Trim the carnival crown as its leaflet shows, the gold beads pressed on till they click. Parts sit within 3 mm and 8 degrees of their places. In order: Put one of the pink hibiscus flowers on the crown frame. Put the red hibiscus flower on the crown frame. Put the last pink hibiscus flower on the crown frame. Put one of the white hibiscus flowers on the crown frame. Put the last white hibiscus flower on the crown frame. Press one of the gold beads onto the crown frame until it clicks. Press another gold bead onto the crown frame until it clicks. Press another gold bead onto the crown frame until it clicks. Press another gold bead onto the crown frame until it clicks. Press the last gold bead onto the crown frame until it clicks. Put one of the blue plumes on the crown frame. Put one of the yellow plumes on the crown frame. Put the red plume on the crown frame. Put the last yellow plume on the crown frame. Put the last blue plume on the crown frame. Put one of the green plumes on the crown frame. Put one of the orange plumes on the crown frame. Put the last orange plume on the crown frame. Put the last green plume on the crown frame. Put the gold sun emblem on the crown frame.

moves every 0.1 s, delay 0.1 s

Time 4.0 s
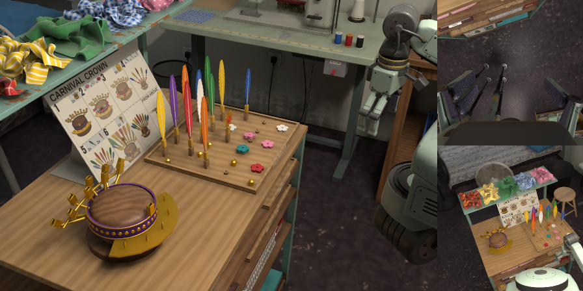C533 R598650507500600500565500576120e670626467

hold
R500497500
R500492500e500492500
R500487500e500486500
R500487500e501486500
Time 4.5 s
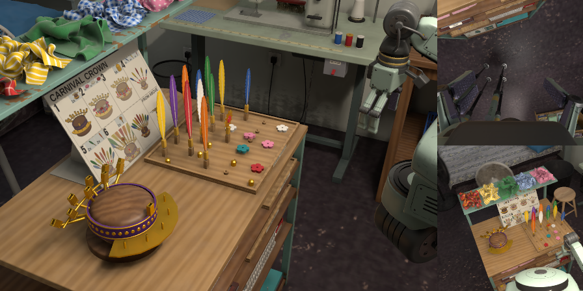C533 R598647507500600500565500576120e670623467

hold
hold
hold
hold
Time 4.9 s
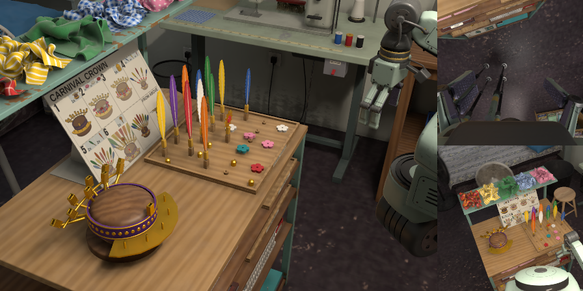C533 R598645507500600500565500576120e670622467

hold
hold
Re500507506
Re499513512
hold
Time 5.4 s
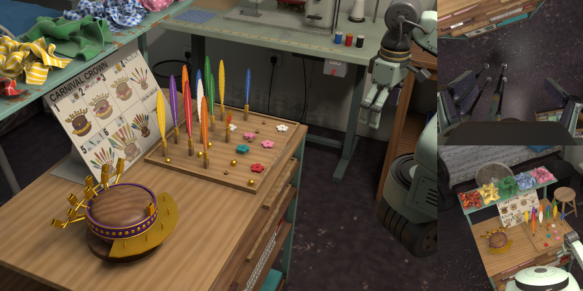C533 R598645507500600500565500576120e670624469

hold
hold
hold
B501498501
B502495502
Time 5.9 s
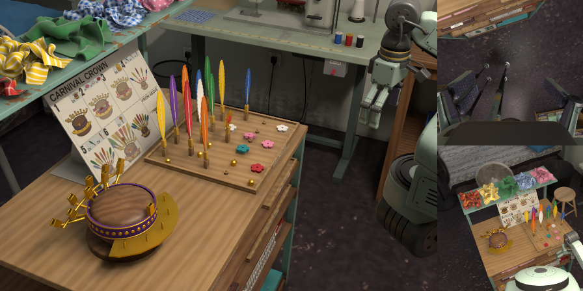C533 R598645507500600500565500576120e670625470

B504490504
B506486506
B509481508
B510477510
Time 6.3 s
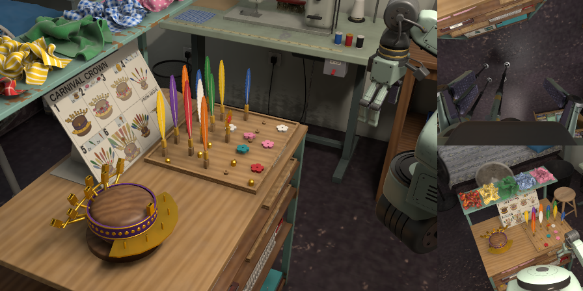C533 R598645511500600500564500577120e670625476

B512473511
B513470513
B515467514
B516464516
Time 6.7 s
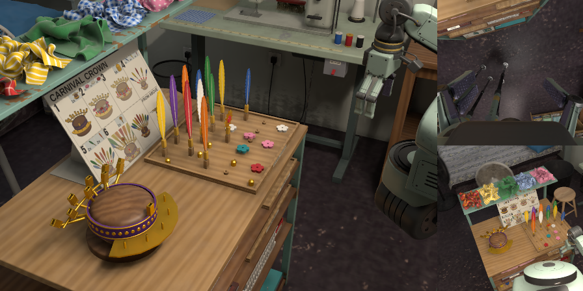C533 R598645522500600500562500579120e671625490

B518461517
B519458518
B520456518
B520455519
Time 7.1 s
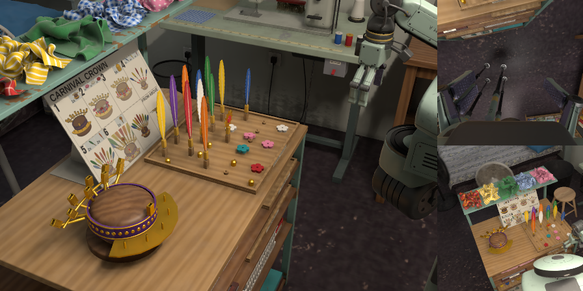C533 R596645537500600500558500582120e671625510

B520454520
B520455520
B520455519
B521455519
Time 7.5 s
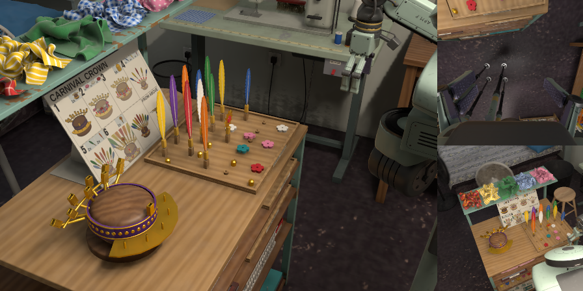C533 R594645555500600500553500585120e670625531

B520457519
B519457518
B518459517
B517462516
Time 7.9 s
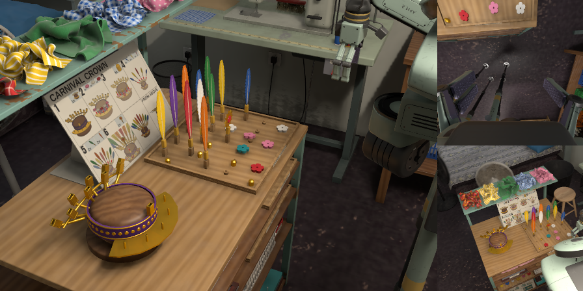C533 R591645571500600500548500588120e668625552

B516465515
B514468514
B513471513
B511475511
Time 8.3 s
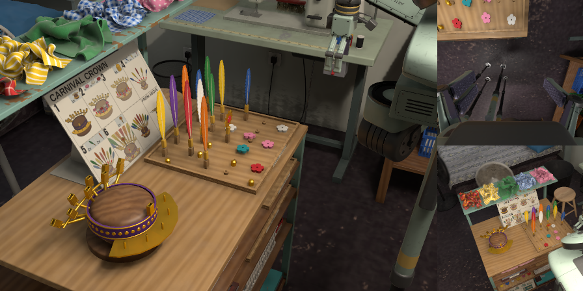C533 R587645584500600500545500590120e666625567

B509479509
B507483507
B506487506
B504492503
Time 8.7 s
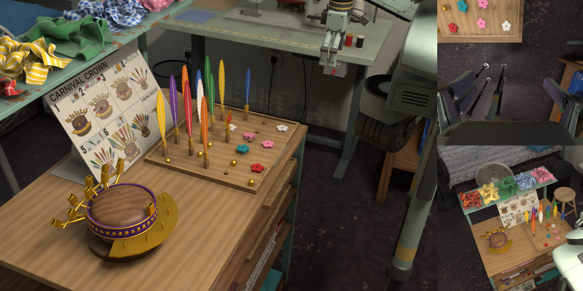C533 R585645591500600500542500591120e664625576

hold
hold
hold
hold
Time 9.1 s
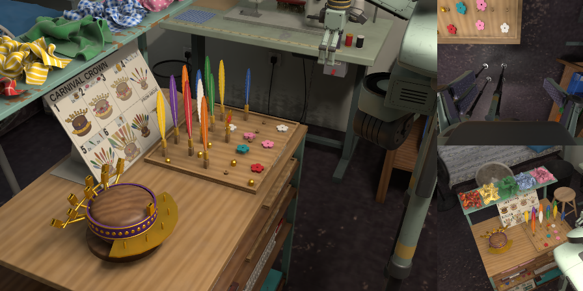C533 R585645593500600500542500591120e664625576

hold
R492507499499503500460
R483515499498507500460
R473525498497512500460
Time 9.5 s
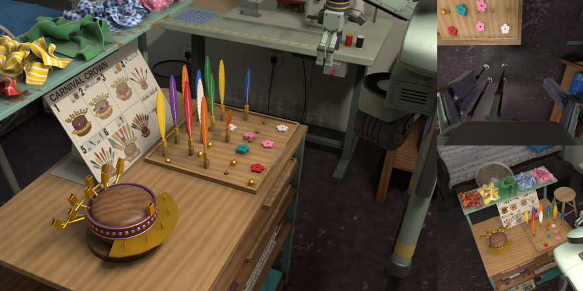C533 R582648592500600499546501589116e662625578

R465531498496515500460e483495513
R460536497496517500460e477494516
R458538497496518499460e474495518
R456540496496519499460e470496519
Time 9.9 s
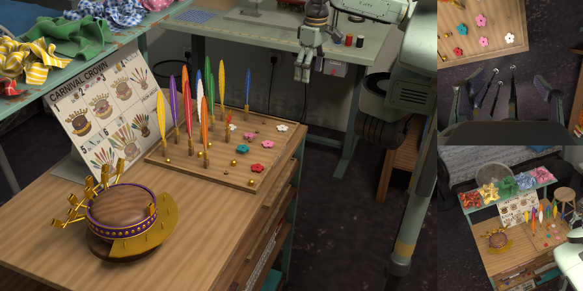C533 R566662591501600493566505575082e653622584

R456539496496519499465e469497519
R457539496496519500500e467504521
R457538497496519500500e465520526
R457539497496519499500e463523525
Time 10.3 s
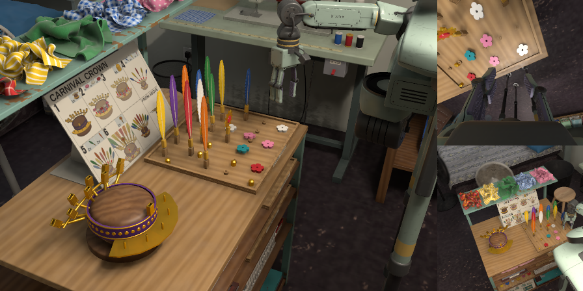C533 R548679590500599486584507554048e638624594

R457540497497519498500e461518521
R459537497497518498500e463513516
R463533497497516499500e467511512
R471526499498513499500e475511509
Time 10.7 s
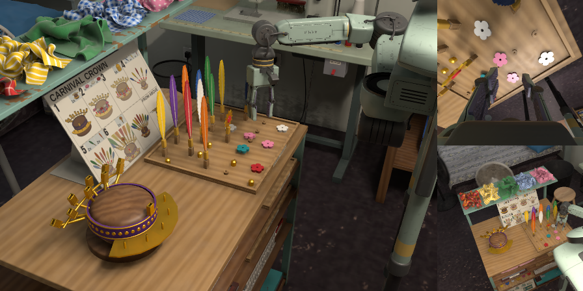C533 R531694588500598481595506531047e622631601

R481518500499509500500e483507505
R490509500499505500500e492505503
Re498502501
R499500500
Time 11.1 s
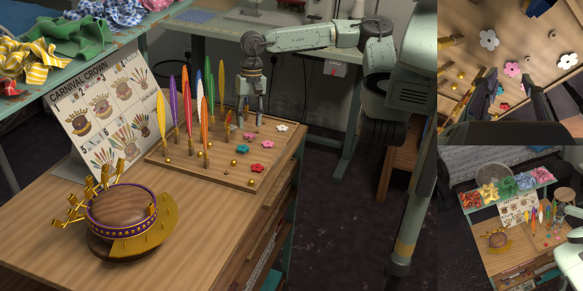C533 R526699588499598480597506523047e617633603

hold
hold
R501507500500500501500
R502513501501500501500
R502516501
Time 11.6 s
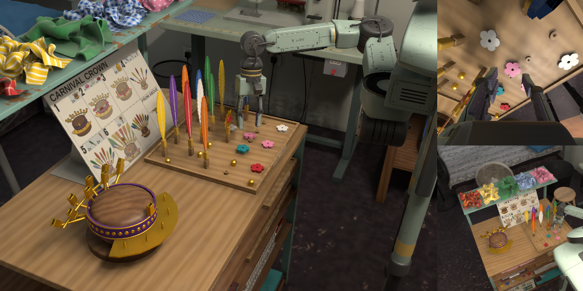C533 R526701588498598480597507523047e618634603

R501515500
R501513499
R501511499
R500507499
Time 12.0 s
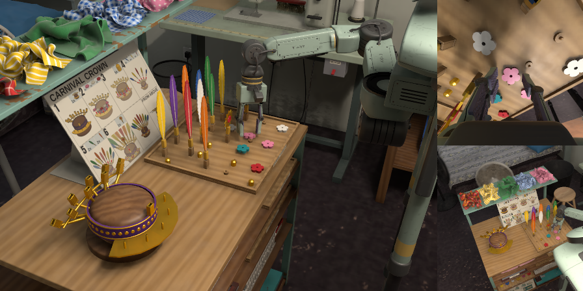C533 R527707588498598481597506523048e618637603

hold
hold
hold
R500499500500500501460
R500500500500500500460
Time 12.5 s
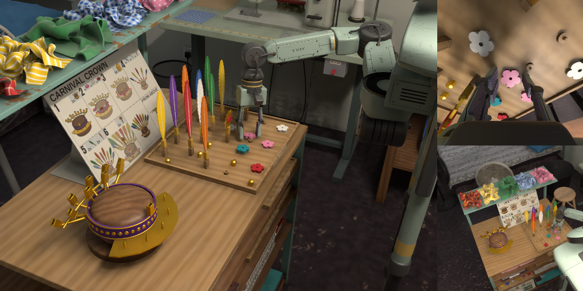C533 R527708588498598481597507523047e618637603

R500500500500500500460
R500500500500500500460
hold
hold
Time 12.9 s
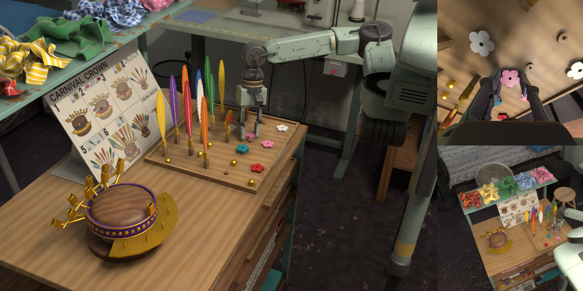C533 R527708588498598481597507523036e618637603

hold
hold
R500495501
R500487502
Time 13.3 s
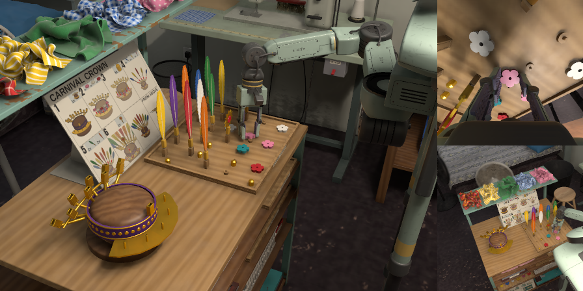C533 R527707588498598481597507523035e618637603

R500477497500502500500
R500470489501505500500
R499467477502509499500
R496467463502514499500
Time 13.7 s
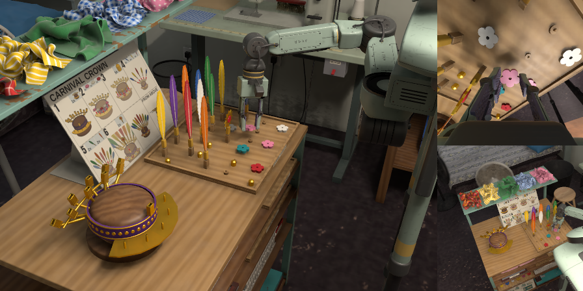C533 R527696584496598482598507516035e619630601

R490472454501517499500e488485497
R486478451501517499500e479497502
R482484451501517499500e469500503
R478487450502518498500e460497502
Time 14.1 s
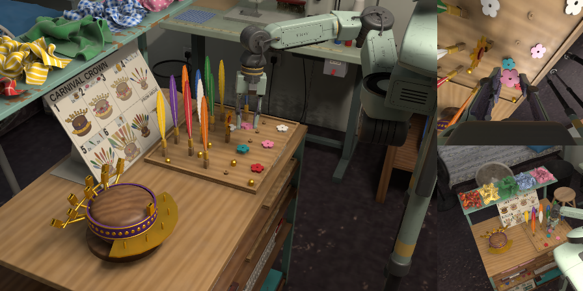C533 R522686564494599487600505492035e611625601

R474489451502519498500e452497500
R472491453502519499500e447502498
R470492454501518499500e444505495
R469491454501518499500e442501489
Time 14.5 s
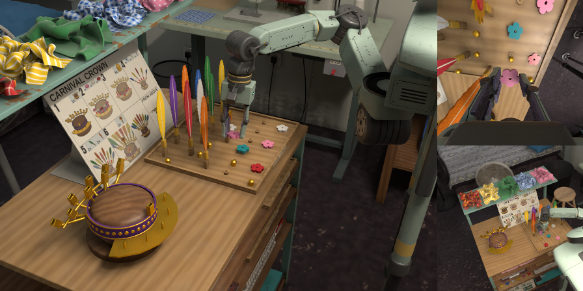C533 R510682544494599491594503466035e589625600

R469490455502519498500e441499484
R469489456502519498500e443498479
R467489456501518499500e443501475
R466489457501517499500e445501471
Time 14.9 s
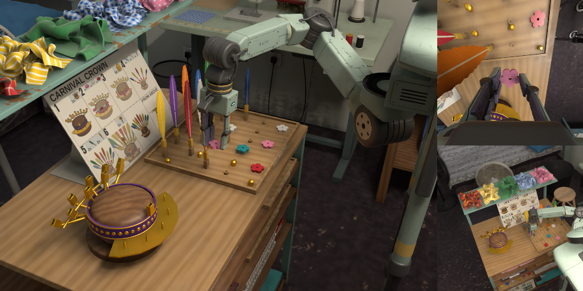C533 R497678526495600496582501443035e565625591

R465492456501517498500e448497466
R464495457501517498500
R464499458501516498500
R464502459501515499500
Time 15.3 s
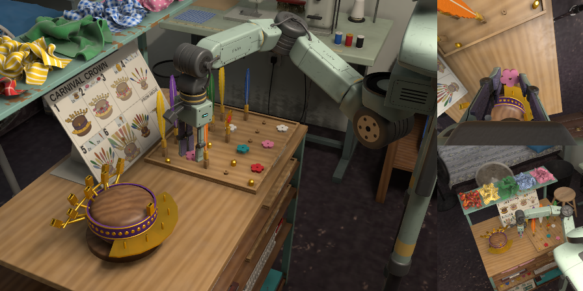C533 R482675508499600498566500425035e544622575

R465508461501514499500
R469515465501513499500
R477519475501510500500
R486520486
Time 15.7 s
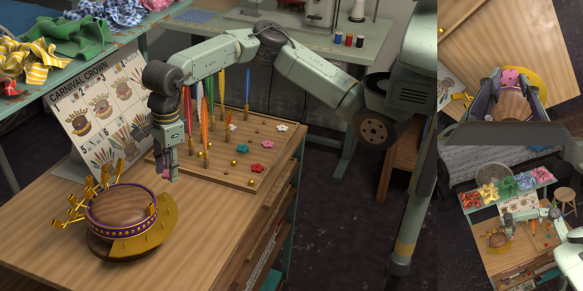C533 R470680493501600500551500414035e531624559

R494516495500502501500
hold
hold
R500500501
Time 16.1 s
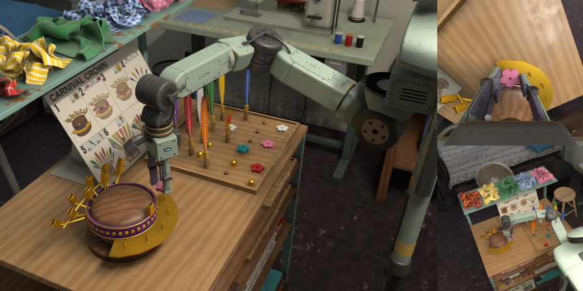C533 R468684492500600500549500413035e530626558

hold
hold
R500506500
R501512500
R501514501
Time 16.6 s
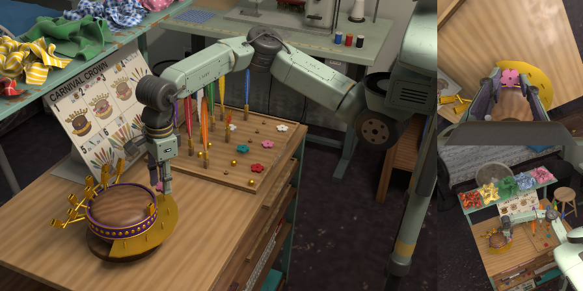C533 R469687492500600500549500413035e529627558

R501510501
hold
R500502500
hold
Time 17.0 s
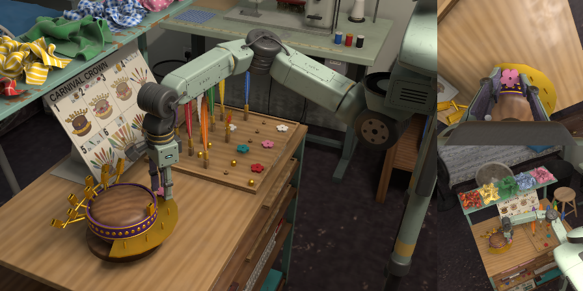C533 R469690492500600500550500413035e529628559

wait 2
R500502499
R501504499
R501506500
R500506500
R500506500
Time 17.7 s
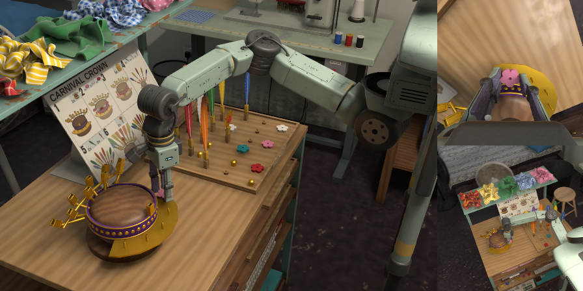C533 R469691492500600500549500413035e529629559

R500505500
R500505500
R500505500
R500506500
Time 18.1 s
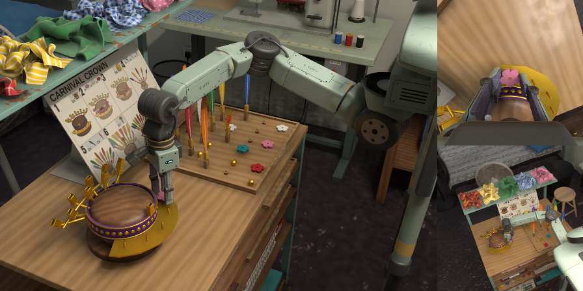C533 R469694492500600500550500413035e529630559

R500505500
R500503500
hold
hold
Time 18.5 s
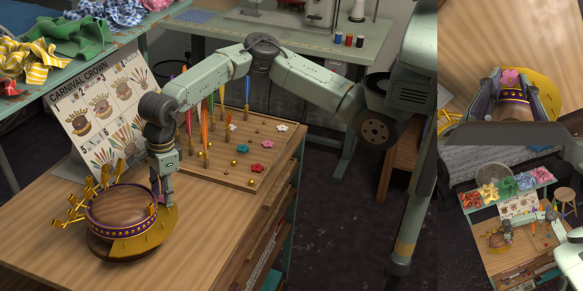C533 R469695492500600500550500413035e529630559

R500500500500500500510
R500500500500500500505
hold
hold
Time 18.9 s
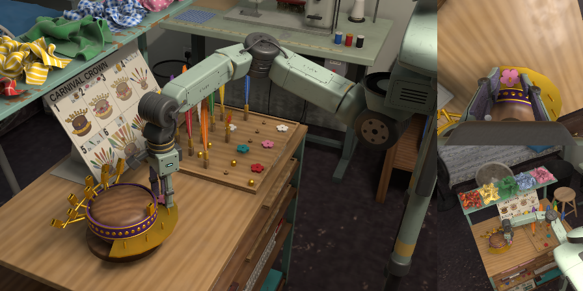C533 R469695492500600500550500413041e529630559

R500499500
R501492500
R501484501500499500500
R505477505500496500500
R509475508500492500500
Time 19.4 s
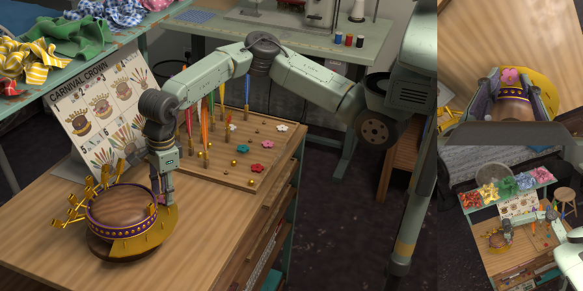C533 R469691492500600500550500414041e530628560

R515477513500487500500
R517480515500484500500
R519484517500482499500
R521488518500482499500
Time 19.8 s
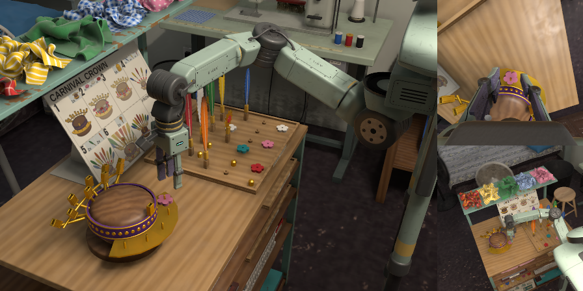C533 R475682497499600500566501425041e536624567

R521493519500482500500
R522496519501481500500
R522501518501481499500
R522505518500482499500
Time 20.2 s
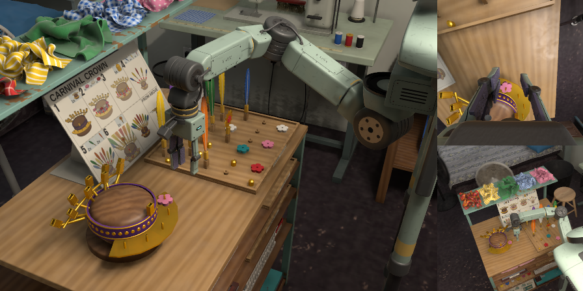C533 R484679505499600501584501445041e543624575

R522509519500482499500
R523511520500482499500
R523513519500482499500
R523514519500482500500
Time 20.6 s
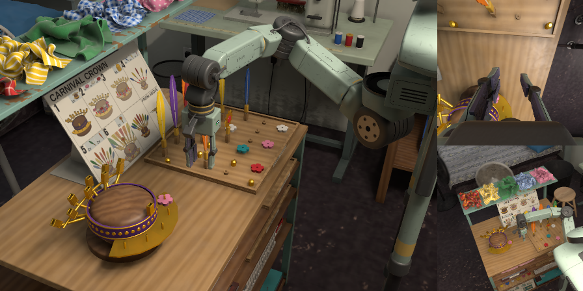C533 R494683513500600500595500469041e552629585

R523515519500481500500
R524515520500481499500
R525514521500482499500
R525512521500482499500
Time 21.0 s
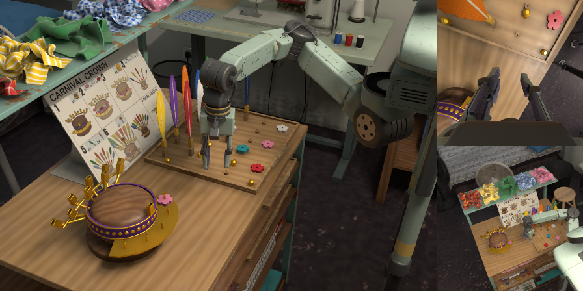C533 R504689521499600500600501496041e562635593

R525511521500482500500
R525511521500481500500
R525511521500481500500
R525511521501481499500
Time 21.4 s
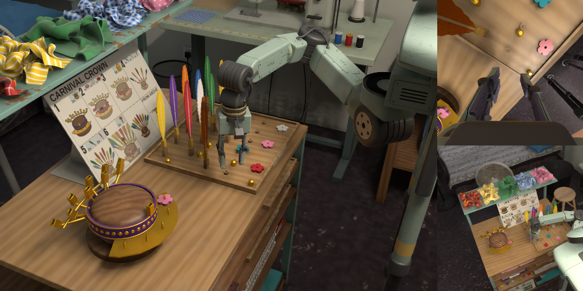C533 R514694530499600500597501523041e575641600

R525510521501482499500
R524510521500482499500
R523509520500483500500
R520508517500485500500
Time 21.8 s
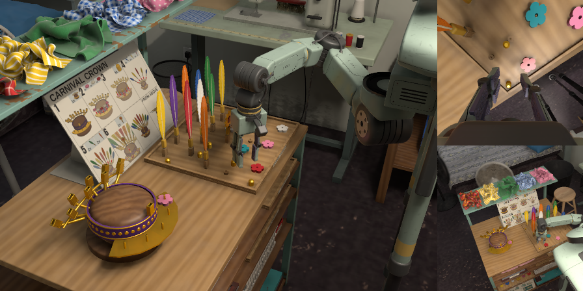C533 R524698539499600499588501548041e588647605

R516506513500488499500e522512504
R511504509500492499500
R505503505
R501501502501499500500
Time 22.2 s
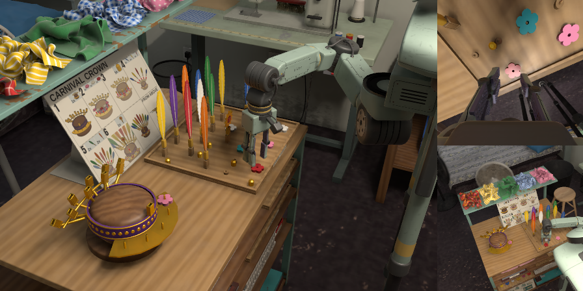C533 R530700544499600499580501561041e596651606

R500500500
hold
hold
R501509501500499500507
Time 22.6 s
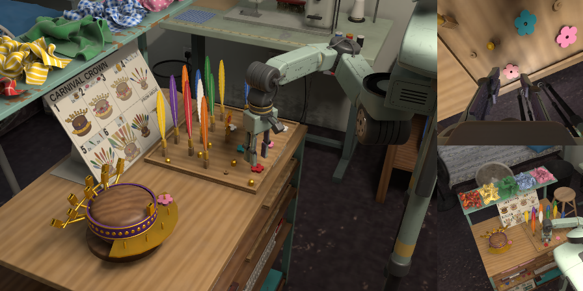C533 R530700544500600500579500561041e596650606

R502519501501499500500
R501522501
R500517500
R500510500
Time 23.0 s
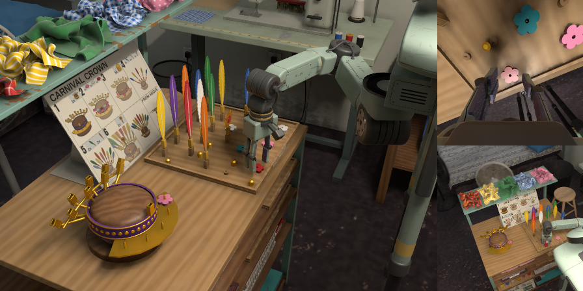C533 R531707544500600501579500562048e596654606

hold
hold
R500500500
R500500500500500500460
R500500500500500500460
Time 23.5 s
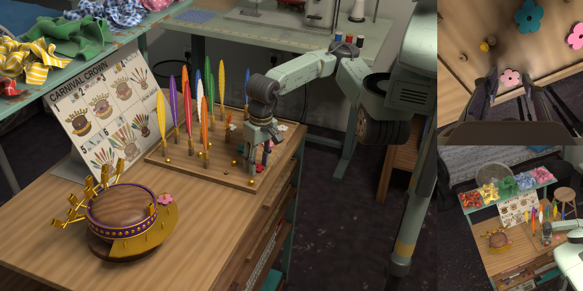C533 R531709544500600501579500562047e596654606

R500500500500500500460
R500500500500500500460
hold
hold
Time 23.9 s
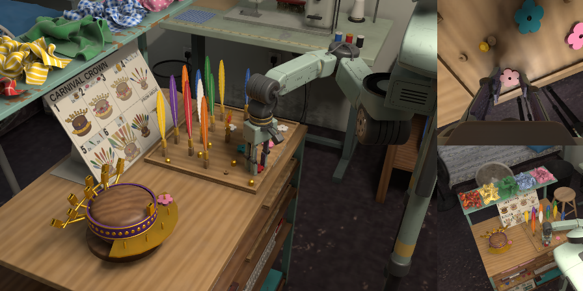C533 R531709544500600501579500562036e596654606

hold
hold
R500499500
R500491499
R498482497500499500500
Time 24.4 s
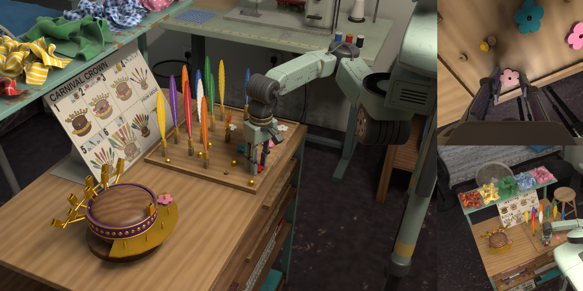C533 R531708544500600501579500562036e596653606

R493474489501496500500
R487470480501493500500
R481471469501490500500
R476473461501487499500
